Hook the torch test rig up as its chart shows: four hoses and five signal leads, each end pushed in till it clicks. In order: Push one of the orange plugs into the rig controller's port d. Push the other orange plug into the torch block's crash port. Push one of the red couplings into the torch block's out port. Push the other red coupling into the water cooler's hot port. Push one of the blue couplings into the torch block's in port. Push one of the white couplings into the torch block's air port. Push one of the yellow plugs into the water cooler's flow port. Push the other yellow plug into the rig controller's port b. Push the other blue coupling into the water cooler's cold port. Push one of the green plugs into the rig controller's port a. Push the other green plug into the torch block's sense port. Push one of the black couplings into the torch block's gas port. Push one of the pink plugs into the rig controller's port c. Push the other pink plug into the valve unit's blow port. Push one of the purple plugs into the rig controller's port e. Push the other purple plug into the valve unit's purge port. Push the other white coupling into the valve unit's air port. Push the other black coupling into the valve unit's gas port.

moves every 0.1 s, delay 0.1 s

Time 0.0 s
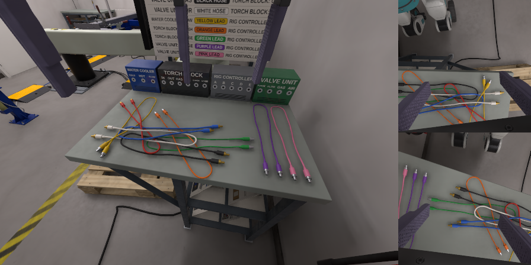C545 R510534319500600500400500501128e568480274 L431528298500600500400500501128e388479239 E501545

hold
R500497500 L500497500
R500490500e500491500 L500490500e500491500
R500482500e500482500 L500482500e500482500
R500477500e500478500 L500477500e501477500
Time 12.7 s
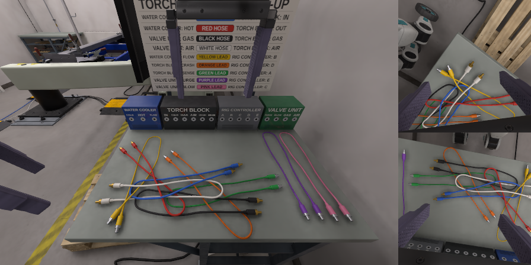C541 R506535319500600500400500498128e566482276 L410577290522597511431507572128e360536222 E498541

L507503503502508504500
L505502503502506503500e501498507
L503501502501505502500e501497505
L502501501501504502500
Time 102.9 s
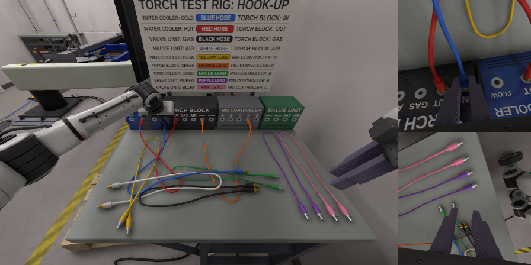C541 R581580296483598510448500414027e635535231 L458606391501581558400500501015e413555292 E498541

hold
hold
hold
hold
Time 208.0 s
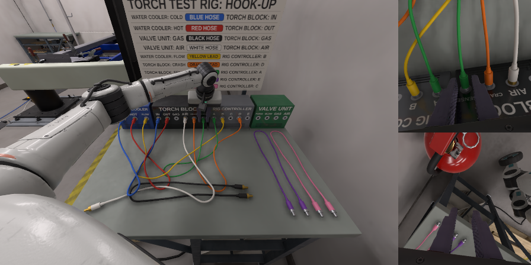C541 R604579247490598517413500450027e620535164 L503605393499594535400499499027e442545327 E528541

L501480490
L504472479500505500500
L511477462500517500500
L518488448499528500500
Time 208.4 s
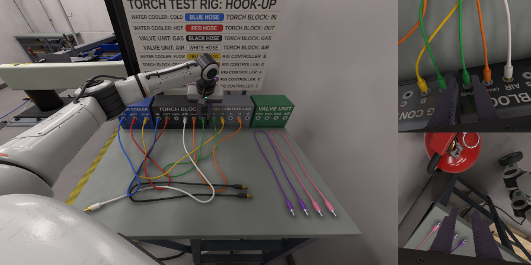C541 R604579247490598517413500450027e620535164 L504597386501594535400499505027e439543328 E528541

L522497441498535500500
L524503438498539501500e484501498
L525505437498540501500
L525505436498539501500
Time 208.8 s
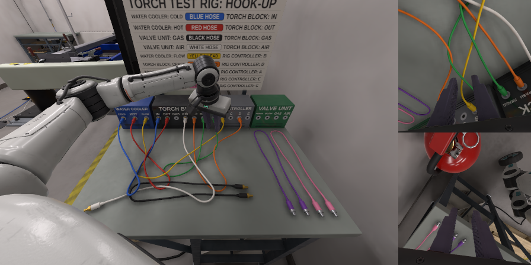C541 R604579246490598517413500450027e620535164 L514595361517594529416499555027e430543327 E528541

L525505436498539500500
L525507437498538500500
L525511438499534501500
L524515438499530501500
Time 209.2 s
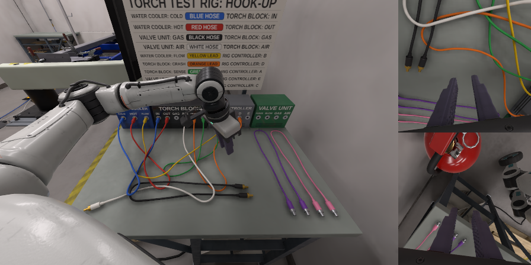C541 R604579247490598517413500450027e620535164 L524597334529595514459499591027e430545327 E528541

L524519440499526500500e521508501
L521520446499522500500
L516516458499516500500
L511511472499510500500
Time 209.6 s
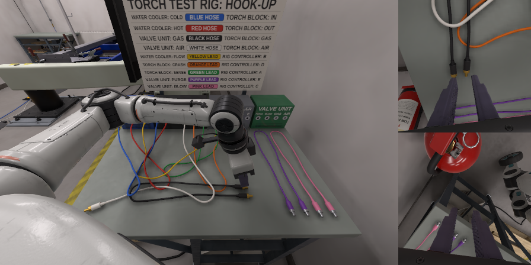C541 R604580247490598517413500450027e620535164 L534606309531595502495499600027e440549327 E528541

L505505487
hold
L500500501500500500500
L500500501
L502503501500500499496
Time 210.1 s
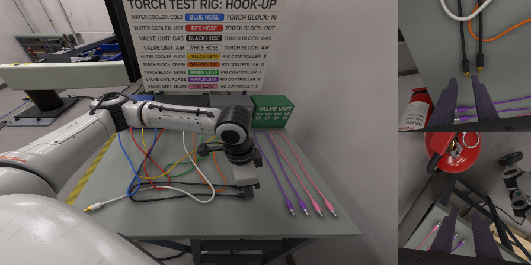C541 R604579247490598517413500450027e620535164 L536608304531595500501500600027e444551327 E528541

L506511502500501498500
L507520503500502497500
L500524501
L494523501
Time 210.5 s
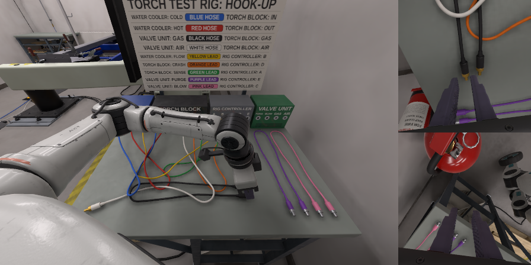C541 R604579247490598517413500450027e620535164 L538614305533594499503500600023e443554326 E528541

L494518500
L496512500
hold
hold
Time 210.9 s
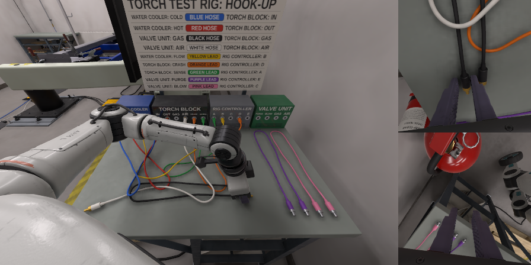C541 R604579247490598517413500450027e620535164 L536621305534594499503500600023e440559325 E528541

L500500500500500500477
hold
hold
hold
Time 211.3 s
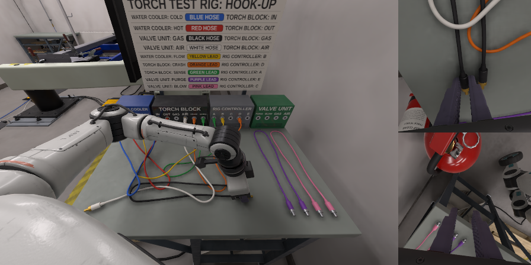C541 R604579247490598517413500450027e620535164 L536621305534594499503500600015e440559325 E528541

hold
hold
hold
L499483500
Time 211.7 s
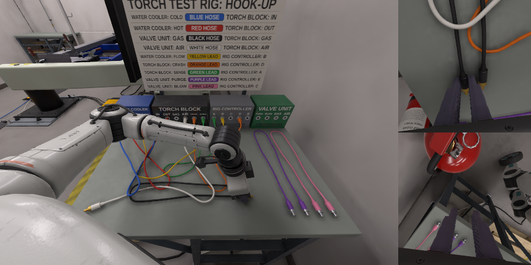C541 R604579247490598517413500450027e620535164 L536621305534594499503500600015e440559325 E528541

L497467503500498500500
L485463517500489500500
L470468532499480500500e469480501
L461475541499474500500e460482498
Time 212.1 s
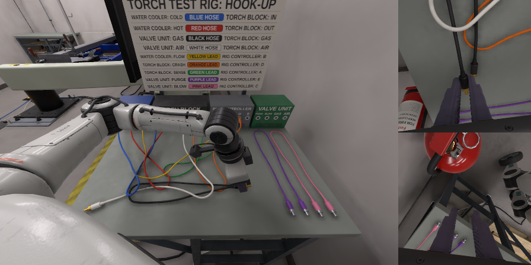C541 R604580247490598517413500450027e620535164 L529607312534594505487500599015e433551326 E528541

L458481544500472500500
L457486545500471500500
L457487547500471500500
L457490547501470500500
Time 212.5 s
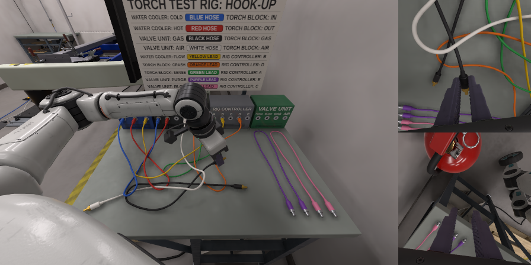C541 R604580247490598517413500450027e620535164 L510599332530594518446501584015e416547323 E528541

L456493547501470501500
L456497547501470500500
L456499548501470500500e481495491
L456502548500470500500e486495493
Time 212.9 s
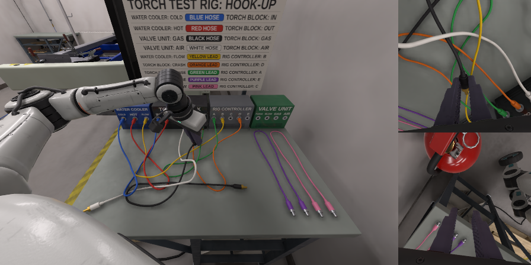C541 R604580247490598517413500450027e620535164 L494598350520593529417501556015e408546319 E528541

L456504547500471500500e489497494
L458506547501472500500
L462507546501474501500
L474510541501481501500
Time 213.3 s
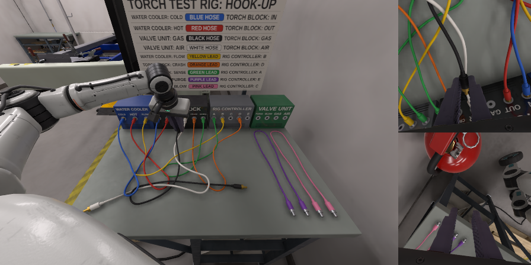C541 R604579247490598517413500450027e620535164 L475599371507593535401501516015e402544317 E528541

L488512536501489501500
L496513531501495500500
L500511524501497500500
L500506514
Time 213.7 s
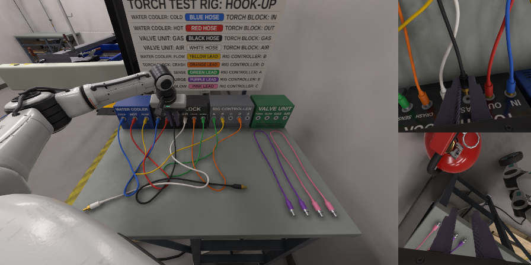C541 R604579247490598517413500450027e620535164 L470605385500594535400500500015e407546319 E528541

hold
L500500500
hold
hold
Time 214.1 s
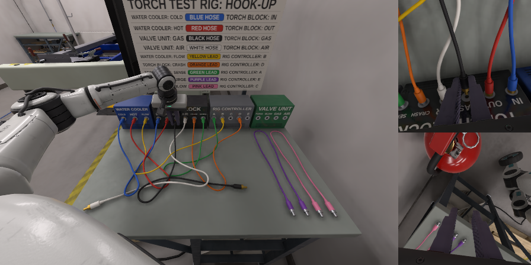C541 R604579247490598517413500450027e620535164 L470606388500593536400500500015e409547320 E528541

hold
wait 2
L500500501501500500500
L501500503
L500500505501500500500
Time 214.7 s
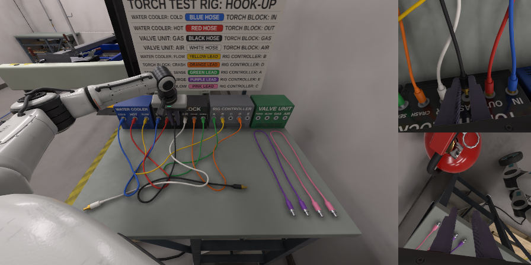C541 R604579247490598517413500450027e620535164 L470606388500593537400500500015e409547320 E528541

L500499506
L500499506
L501500506
L500501507
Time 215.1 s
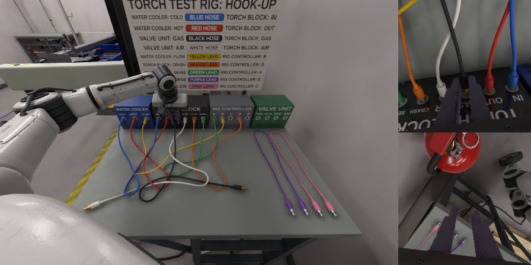C541 R604579247490598517413500450027e620535164 L470605390500593537400500500015e410547320 E528541

L500501509
L500501509
L500501509
L500501510
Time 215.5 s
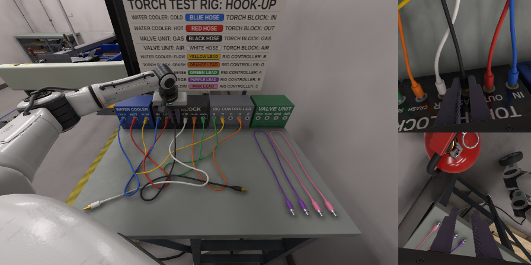C541 R604579247490598518413500450027e620535164 L470605392500593536400500500015e412547322 E528541

L500502512
L500502514
L500502514
L500502514
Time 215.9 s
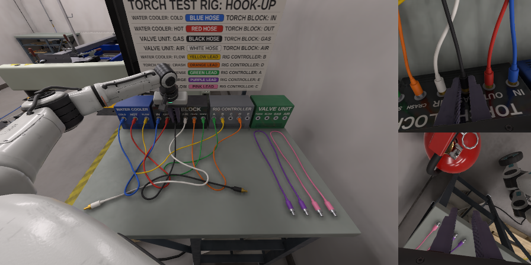C541 R604579247490598518413500450027e620535164 L470605393499594535400500500015e413547322 E528541

L500502517
L500503502500500500500
hold
hold
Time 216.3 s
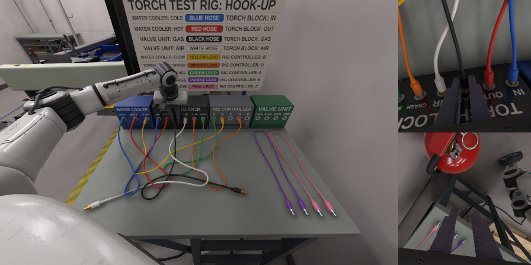C541 R604579247490598517413500450027e620535164 L470605393499594534400499499015e413547322 E528541

hold
hold
hold
L500503501
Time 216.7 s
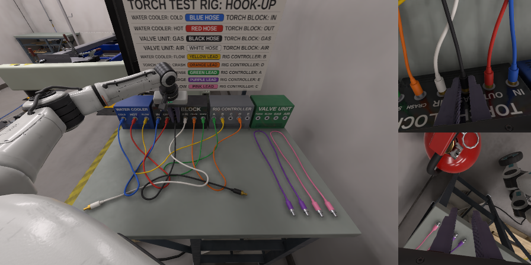C541 R604579247490598517413500450027e620535164 L470605393499594534400499499015e413547322 E528541

L500503499
hold
hold
hold
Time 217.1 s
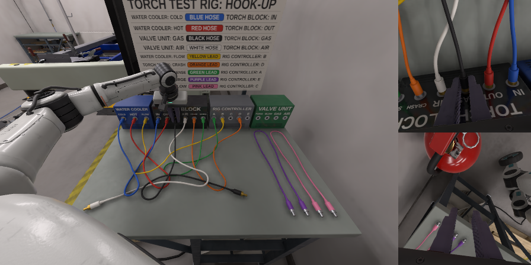C541 R604579247490598517413500450027e620535164 L470605393499594535400500499015e413547321 E528541

hold
hold
hold
hold
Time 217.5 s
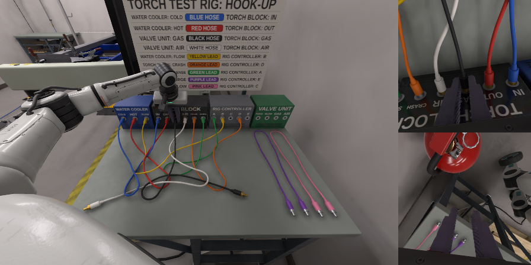C541 R604579247490598517413500450027e620535164 L470605393499594535400500499015e413547321 E528541

hold
hold
hold
hold
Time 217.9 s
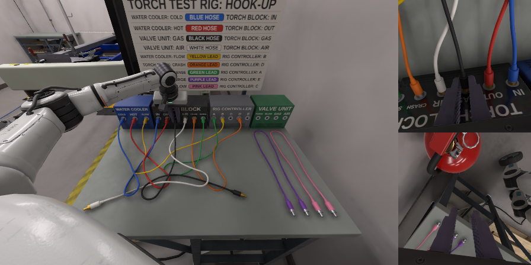C541 R604579247490598517413500450027e620535164 L470605393499594535400500499015e413547321 E528541

hold
hold
hold
hold
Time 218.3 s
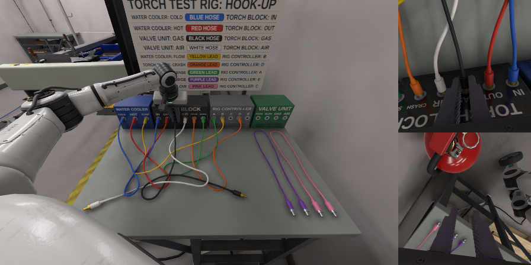C541 R604579247490598517413500450027e620535164 L470605393499594535400500499015e413547321 E528541

hold
hold
L500503498499500500512
hold
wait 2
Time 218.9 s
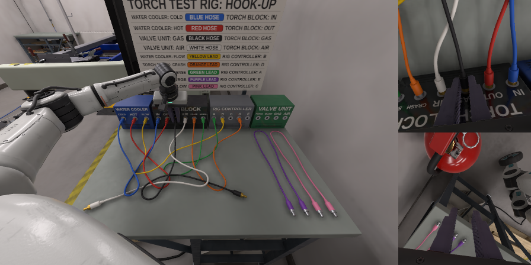C541 R604579247490598517413500450027e620535164 L470605392499594535400500499023e413547321 E528541

L501498499
L501485494
L500473487500502500500
L496469474499512500500
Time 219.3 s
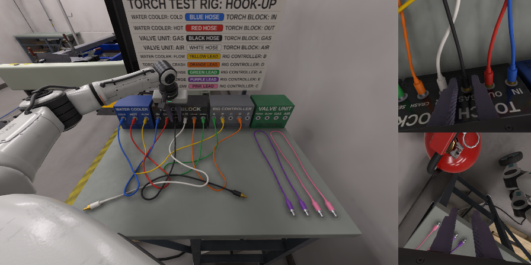C541 R604579247490598517413500450027e620535164 L470600389500594535400500501027e411546321 E528541

L493472461497524500500
L489478450496534501500
L488484444495541502500
L488488441495545503500
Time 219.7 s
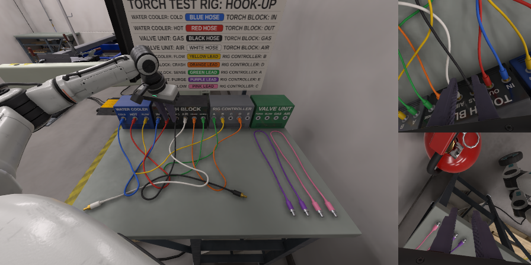C541 R604579247490598517413500450027e620535164 L466590369513595527411499546027e395542312 E528541

L488489441495545503500
L488488441496543504500
L488488441496541504500
L488488442497536504500
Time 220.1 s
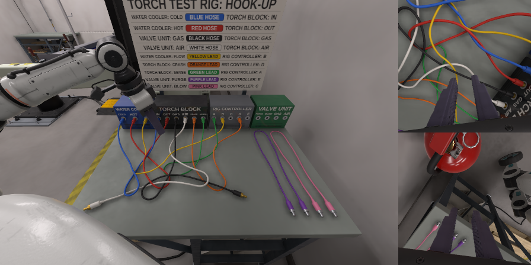C541 R604579247490598517413500450027e620535164 L461584344520597511456499590027e384539301 E528541

L488489445497529503500
L490491455498522502500
L494494468498515502500
L497497483498508501500
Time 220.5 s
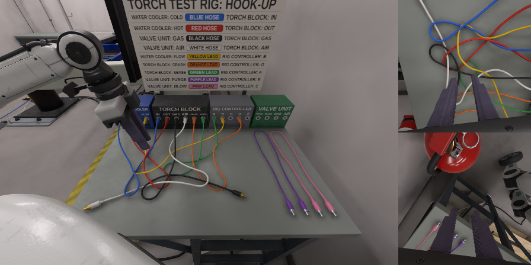C541 R604579247490598517413500450027e620535164 L457581326520598504487499599027e379537295 E528541

hold
hold
hold
B500500501
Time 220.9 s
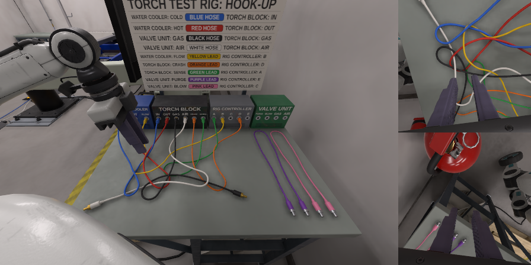C541 R604579247490598517413500450027e620535164 L456580324519598502491500600027e378537294 E528541

B500500508
B500500521
L499500500 B500500537
R499500501 B500500550
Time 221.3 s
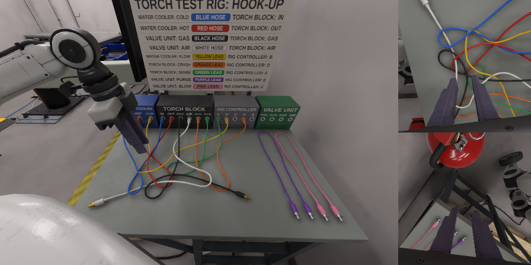C541 R604580247490598517413500450027e620535164 L456580324519598501491500600027e378537294 E527541

L499500500 B500500560
R500500501 B500500567
B500500571
L499500500 B500500571
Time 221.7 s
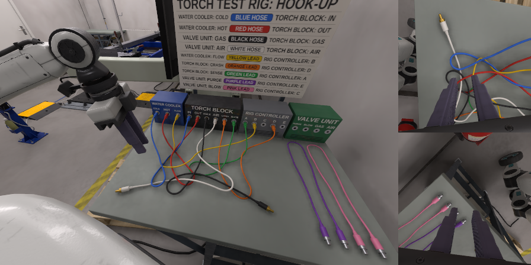C541 R604579247490598517413500450027e620535164 L456580324519598501491500600027e378537294 E528541

B500500567
B500500560
B500500550
L501500500 B500500537
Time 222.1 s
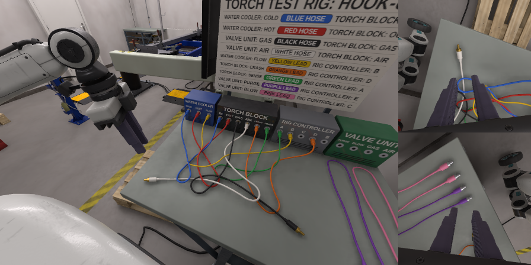C541 R604579247490598517413500450027e619535161 L456580324519598501491500600027e379537295 E528541

R500500499 B500500522
L501500500
R501500499 L501500500
L501500500
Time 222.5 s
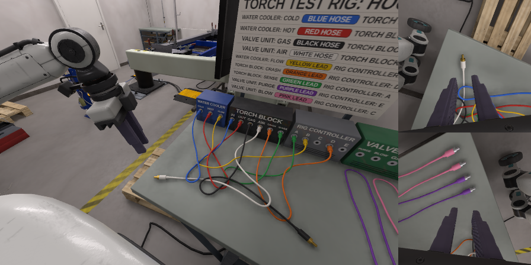C541 R604579247490598517413500450027e620535164 L456580324519598501491500600027e378537294 E528541

hold
hold
E496500
E476500
E446500
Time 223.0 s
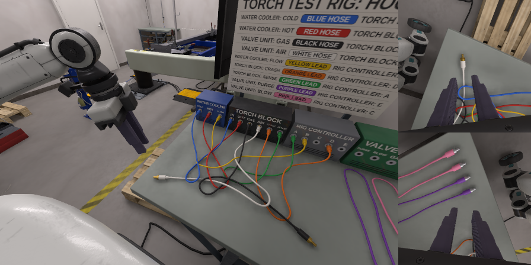C541 R604579248490598517414500449027e621535165 L455580323519598502490500600027e377537293 E527541

E418500
E407500
E419500
E448500
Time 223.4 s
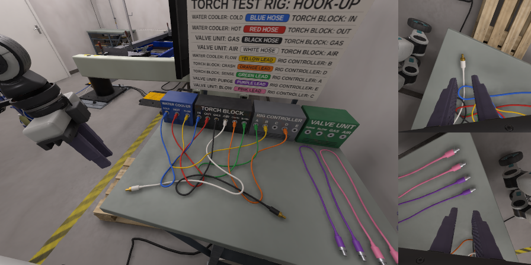C541 R594579276486598514431500428027e633535201 L430580308518598507463500593027e364537257 E511541

hold
hold
hold
hold
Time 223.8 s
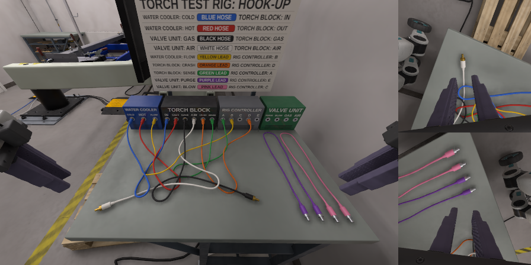C541 R584579293483598511445500416027e635535226 L417580294517598510447500585027e360537232 E501541

hold
hold
R505504500501488501500
R510509500501474503500
R515514499501464504500
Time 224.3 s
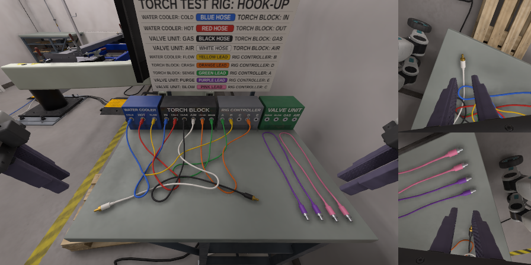C541 R586581293480598508462500408027e635536225 L417580294517598510447500585027e360537232 E501541

R517516499501457504500
R517516499500454505500
R518516499500453505500
R518517500499453505500
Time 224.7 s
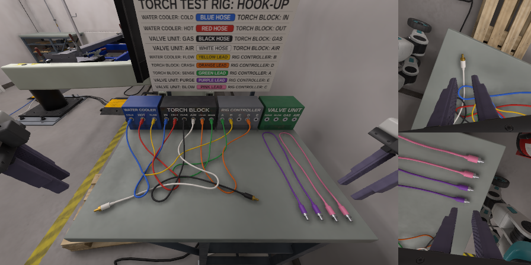C541 R592587292472596494519499402027e635536226 L417580294517598510447500585027e360537232 E501541

R518517499498453504500
R518517499498453503500e494489528
R519518500497453503500e492488531
R522523500496453502500e491491531
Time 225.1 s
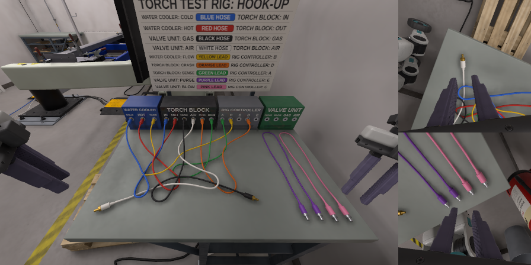C541 R601596292480593469583500445027e633531240 L417580294516598510447500585027e360537232 E501541

R524529499496456502500
R521527499497464501500
R516521499498474500500
R509511500499486500500
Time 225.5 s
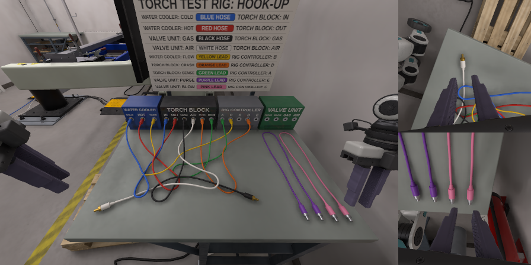C541 R609606291496591458600500492027e630531248 L417580294516598510447500585027e360537232 E501541

hold
hold
hold
R500516501502501500500
R500531501502501499500
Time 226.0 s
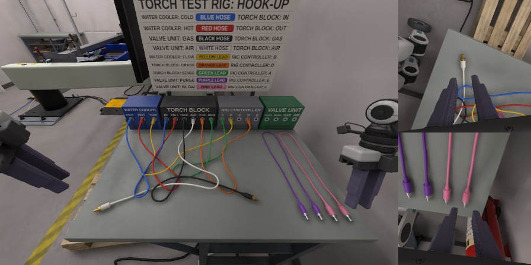C541 R611608291500590457600500500027e630531249 L417580294516598510447500585027e360537232 E501541

R500531500
R499521500
R500511500
hold
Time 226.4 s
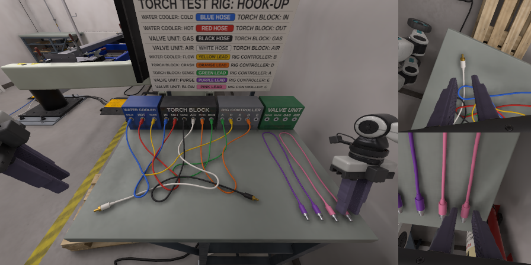C541 R611619292500591458600499499027e629534251 L417580294516598510447500585027e360537232 E501541

hold
R500500500501500500473
hold
hold
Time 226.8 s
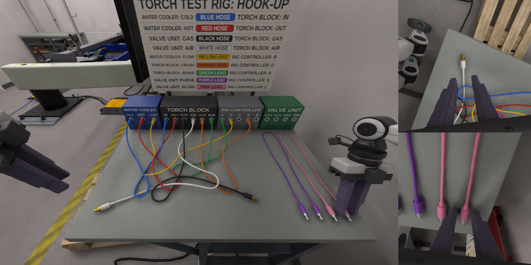C541 R611620292500591459600499499027e629535251 L417580294516598510447500585027e360537232 E501541

hold
hold
hold
hold
hold
